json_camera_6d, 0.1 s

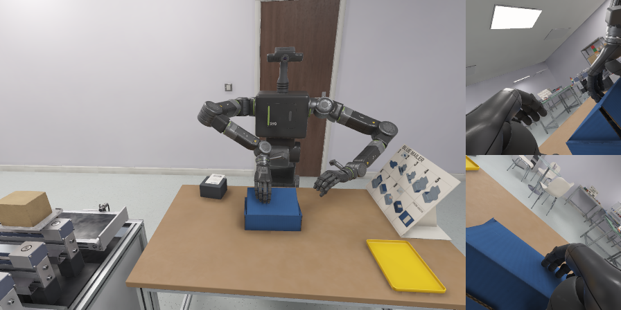R 152 189 1164, 1 97 23, -6 23 -97, 76, tips 15 2 124, 21 92 125, 4 93 125, -13 88 122, -28 86 109. L 376 153 1110, -65 75 -7, 53 52 67, 59, tips 15 -10 125, 21 -83 125, 4 -83 125, -13 -84 122, -27 -86 109. Base. Camera 727, -3 -93 -37
{"right": {"position": [0.152, 0.189, 1.164], "rotation": [0.998, 0.003, -0.059, -0.058, 0.227, -0.972], "gripper": 0.076, "thumb": [0.015, 0.002, 0.124], "index": [0.021, 0.092, 0.125], "middle": [0.004, 0.093, 0.125], "ring": [-0.013, 0.088, 0.122], "little": [-0.028, 0.086, 0.109]}, "left": {"position": [0.376, 0.153, 1.110], "rotation": [-0.544, -0.403, 0.736, 0.527, 0.519, 0.673], "gripper": 0.059, "thumb": [0.015, -0.010, 0.125], "index": [0.021, -0.083, 0.125], "middle": [0.004, -0.083, 0.125], "ring": [-0.013, -0.084, 0.122], "little": [-0.027, -0.086, 0.109]}, "base": [0.000, 0.000, 0.000]}

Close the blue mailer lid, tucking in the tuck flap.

{"right": {"position": [0.152, 0.187, 1.170], "rotation": [0.998, 0.001, -0.060, -0.056, 0.347, -0.936], "gripper": 0.079, "thumb": [0.015, -0.001, 0.124], "index": [0.021, 0.095, 0.125], "middle": [0.004, 0.095, 0.125], "ring": [-0.013, 0.093, 0.122], "little": [-0.027, 0.089, 0.109]}, "left": {"position": [0.376, 0.153, 1.110], "rotation": [-0.544, -0.402, 0.736, 0.528, 0.518, 0.673], "gripper": 0.058, "thumb": [0.015, -0.010, 0.125], "index": [0.021, -0.083, 0.125], "middle": [0.004, -0.083, 0.125], "ring": [-0.013, -0.084, 0.122], "little": [-0.027, -0.086, 0.109]}, "base": [0.000, 0.000, 0.000]}
